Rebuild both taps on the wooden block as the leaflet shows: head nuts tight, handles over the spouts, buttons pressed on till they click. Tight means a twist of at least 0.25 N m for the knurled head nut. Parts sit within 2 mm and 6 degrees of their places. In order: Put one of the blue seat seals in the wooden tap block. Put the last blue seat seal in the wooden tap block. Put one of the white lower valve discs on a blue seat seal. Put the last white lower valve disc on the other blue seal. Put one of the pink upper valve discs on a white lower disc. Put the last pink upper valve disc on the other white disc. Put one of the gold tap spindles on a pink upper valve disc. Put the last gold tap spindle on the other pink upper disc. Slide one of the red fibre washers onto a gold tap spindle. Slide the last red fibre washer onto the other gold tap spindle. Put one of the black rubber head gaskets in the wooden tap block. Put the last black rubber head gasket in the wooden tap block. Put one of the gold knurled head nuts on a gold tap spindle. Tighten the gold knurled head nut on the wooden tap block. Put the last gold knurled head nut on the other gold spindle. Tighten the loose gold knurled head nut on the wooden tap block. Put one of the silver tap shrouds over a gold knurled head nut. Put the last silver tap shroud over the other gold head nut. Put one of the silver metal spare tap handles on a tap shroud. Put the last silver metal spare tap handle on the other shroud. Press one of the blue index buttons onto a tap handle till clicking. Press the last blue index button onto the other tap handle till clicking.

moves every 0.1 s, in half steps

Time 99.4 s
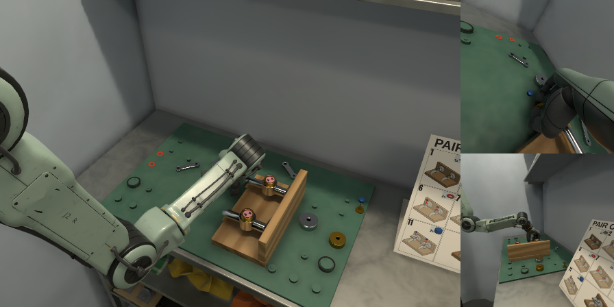C540 R493700451500600501481499598006t522537629i524573631m508553577r487550569e445649360

Rm500502499r500501498
hold
R500498500
R500492500
R503482500
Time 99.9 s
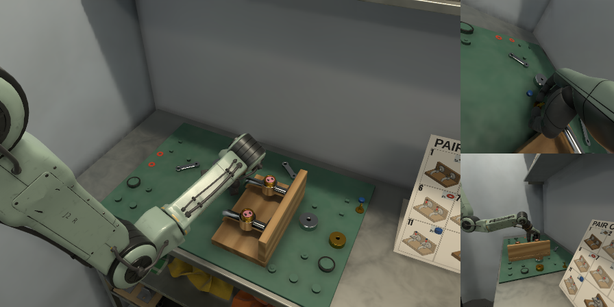C540 R493700451500600501481499598007t522537629i524573631m508554576r487551567e445649360

R504468498500504500500
R508458496500510500500
R515450492499518502500
R524444487499524502500
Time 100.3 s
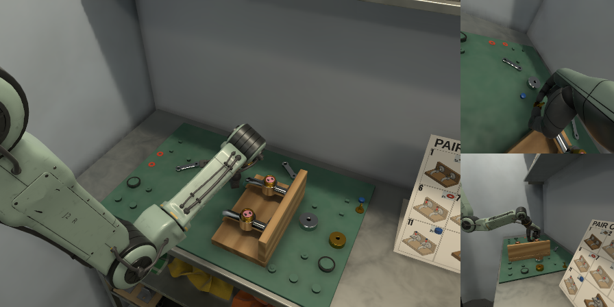C540 R495691450500600501489499599007t522537629i524573631m508554576r487551567e445649359

R534448482500528500500
R541454480498530499500
R545460478497530500500
R549466476499530502500
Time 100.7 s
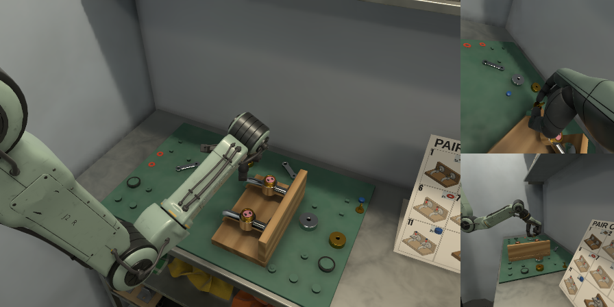C540 R504680445500600500512500599007t522537629i524573631m508554576r487551567e446649359

R550476474500530500500
R552486473498526499500
R546496476498520499500
R541504480498516499500
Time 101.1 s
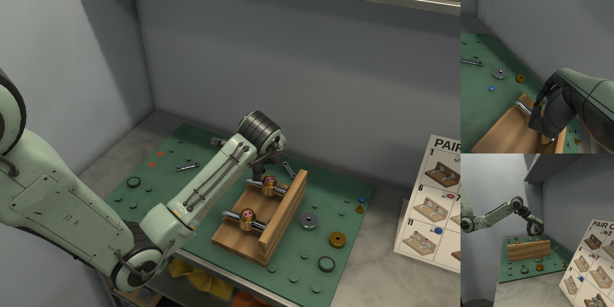C540 R515677440499600500531500595007t522537629i524573631m508554576r487551567e448648358

R530510486498510499500
R518510491
R507508495
R501506498501500498500
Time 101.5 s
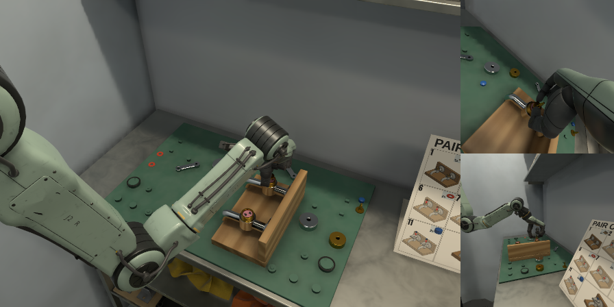C540 R520679437500600499535501594007t522537629i524573631m508554576r487551567e449648358

R500504500
hold
hold
R499504502500502500500
